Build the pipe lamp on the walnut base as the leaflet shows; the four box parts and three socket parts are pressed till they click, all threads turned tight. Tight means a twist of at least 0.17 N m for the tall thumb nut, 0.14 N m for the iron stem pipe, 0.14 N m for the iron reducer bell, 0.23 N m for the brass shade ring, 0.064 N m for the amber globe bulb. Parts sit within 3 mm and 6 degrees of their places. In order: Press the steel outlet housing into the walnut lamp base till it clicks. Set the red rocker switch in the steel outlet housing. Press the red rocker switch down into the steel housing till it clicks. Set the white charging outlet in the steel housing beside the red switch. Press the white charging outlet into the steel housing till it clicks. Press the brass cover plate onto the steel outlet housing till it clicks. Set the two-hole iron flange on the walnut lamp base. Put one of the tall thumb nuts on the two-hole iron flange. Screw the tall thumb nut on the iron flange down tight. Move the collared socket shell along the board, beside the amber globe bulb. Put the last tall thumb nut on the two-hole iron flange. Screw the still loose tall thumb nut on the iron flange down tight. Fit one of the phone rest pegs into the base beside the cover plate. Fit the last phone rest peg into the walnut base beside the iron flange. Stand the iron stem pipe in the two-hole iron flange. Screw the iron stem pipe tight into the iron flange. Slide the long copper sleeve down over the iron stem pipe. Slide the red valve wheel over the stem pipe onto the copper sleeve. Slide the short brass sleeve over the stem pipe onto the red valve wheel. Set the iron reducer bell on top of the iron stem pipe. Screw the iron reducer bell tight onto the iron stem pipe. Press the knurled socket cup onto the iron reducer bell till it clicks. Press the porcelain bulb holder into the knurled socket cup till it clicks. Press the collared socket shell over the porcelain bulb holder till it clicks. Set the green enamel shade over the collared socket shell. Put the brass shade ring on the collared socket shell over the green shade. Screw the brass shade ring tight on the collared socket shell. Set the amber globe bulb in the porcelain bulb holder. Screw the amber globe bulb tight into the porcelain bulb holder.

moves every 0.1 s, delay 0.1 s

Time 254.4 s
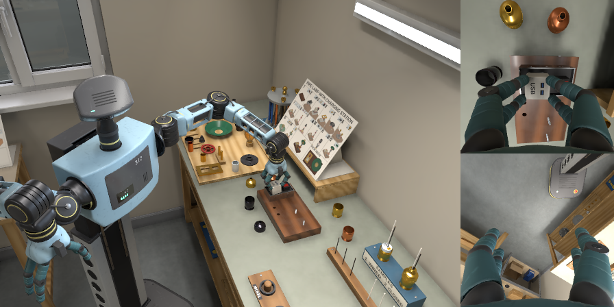C536 R404687388500600500552500586112t519434631i519566631m481566631r481434631e336652416 L548765559504599512594493534024t518520629i519480629m481474631r481526631e488696599

L497501501
hold
hold
L498500501
L499501500501500502500
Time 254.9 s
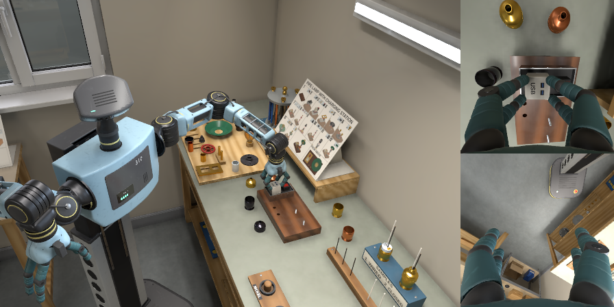C536 R404687388500600500552500586112t519434631i519566631m481566631r481434631e336652416 L548766559504599512594492534024t518520629i519480629m481474631r481526631e487696599

L500502500502500503500
L501502499503500505500
L502503499503500506500
L502503499503500506500
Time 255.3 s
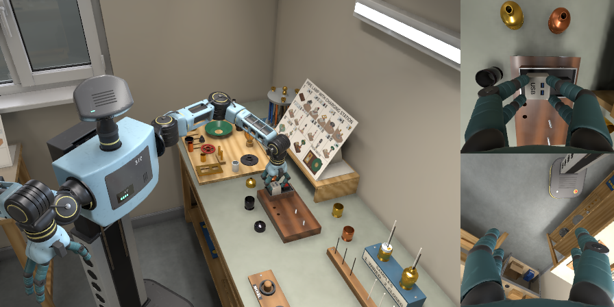C536 R404687388500600500552500586112t519434631i519566631m481566631r481434631e335652416 L549766558500599514594495534024t518520629i519481629m481474631r481526631e489696597

L502504499
L501503500
L500503500
L499503500
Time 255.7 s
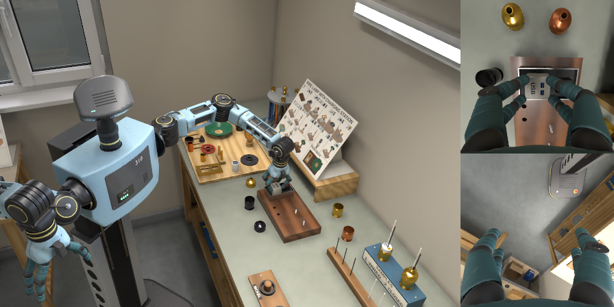C536 R404687388500600500552500586112t519434631i519566631m481566631r481434631e335652416 L549768558496599516594499534024t518520629i519480629m481474631r481526631e492696594

L499503500
hold
hold
hold
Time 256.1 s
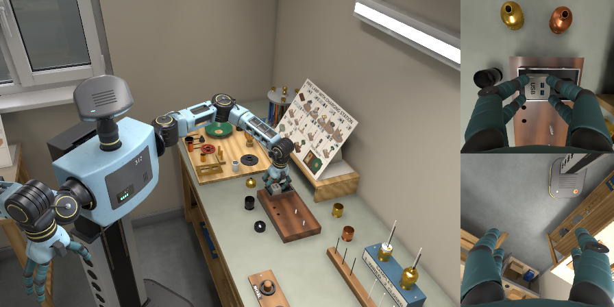C536 R404687388500600500552500586112t519434631i519566631m481566631r481434631e336652416 L549769558496599516594498534024t518520629i519480629m481474631r481526631e492696594

Lt500494499i500512496m500518495r500482495
Lt500498500i500504499m500506499r500494499
Lt500501500i500499500m500499500r500501500
Lt500503500i500496500m500497500r500503500
Lt500506500i500494500m500495500r500505500
